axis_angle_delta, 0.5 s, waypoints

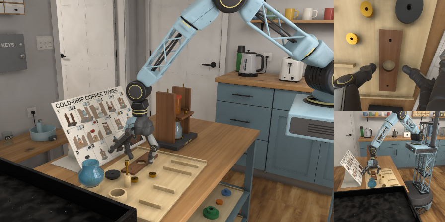R 702 313 843, 0 0 -100, 100 1 0, 69, tips 0 -47 176, 30 125 157, 0 45 178, -30 125 157. Camera 105 1268 1358, 43 -86 -28, -89 -45 1

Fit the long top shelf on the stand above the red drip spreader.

position: 0.0 -0.1 -1.6; gripper: 6.8; thumb: 0.0 0.0 0.0; index: 0.0 0.0 0.0; middle: 0.0 0.0 0.0; ring: 0.0 0.0 0.0
